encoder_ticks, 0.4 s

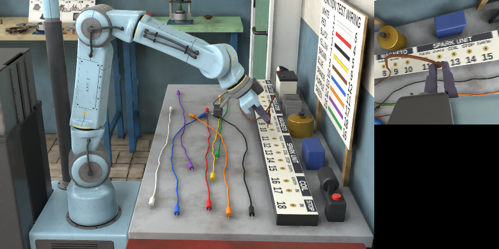R joints -15 3 -25 108 6 34 -29, 556 -60 115, 65 -1 -76, 0 -100 2, 10. Torso joints 276. Base. Camera 412 -1302 597, -5 92 -38, 100 4 -1
1874,2084,1759,3277,2112,2438,1718,10,276,0,0,2048

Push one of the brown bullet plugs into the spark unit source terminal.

1902,2140,1777,3290,2217,2364,1671,0,276,0,0,2048
